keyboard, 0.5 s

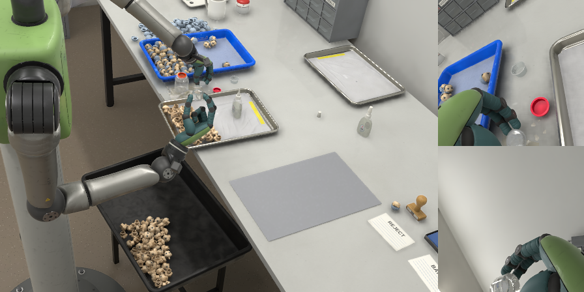R 19 918 1251, -11 -87 49, 97 1 24, 24, tips 15 26 125, 24 65 125, 6 66 126, -10 43 56, -22 42 51. L 36 1200 1740, 0 100 1, -65 0 -76, 26, tips 15 -25 125, 25 -66 125, 7 -67 126, -10 -43 56, -22 -42 51. Camera 1233, 5 65 75, 100 -8 0

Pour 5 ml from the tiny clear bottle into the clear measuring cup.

R> x15 L> d71 r29 w35 k4 q1 l5 z18 thumb 0 8 -1 index -1 -9 0 middle 0 -8 -1 ring 0 2 6 little 0 1 4
